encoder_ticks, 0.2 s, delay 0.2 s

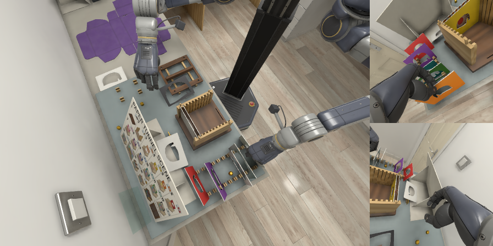R joints 69 73 -59 105 75 -78 3, 508 -280 271, 15 5 -99, 90 40 15, 22, tips 15 28 124, 23 65 126, 6 65 125, -10 40 66, -21 39 60. L joints 47 92 -102 92 86 -49 12, 527 163 119, -11 8 -99, -81 57 13, 0, tips 16 -41 123, 23 -53 125, 9 -52 125, -9 -40 60, -21 -39 55. Torso joints 569. Base. Camera 760 -16 813, -29 -16 -94, -47 88 -1
2829,2874,1381,3238,2902,1162,2077,22,15,28,124,23,65,126,6,65,125,-10,40,66,-21,39,60,2587,3097,884,3098,3023,1495,2186,0,16,-41,123,23,-53,125,9,-52,125,-9,-40,60,-21,-39,55,569,0,0,2048

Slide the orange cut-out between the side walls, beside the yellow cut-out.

2829,2874,1381,3238,2902,1161,2077,21,15,28,124,23,65,126,6,65,125,-10,40,66,-21,39,60,2593,3148,919,3110,3077,1463,2181,0,18,-63,113,21,-42,120,5,-40,118,-10,-40,58,-21,-40,52,569,0,0,2048
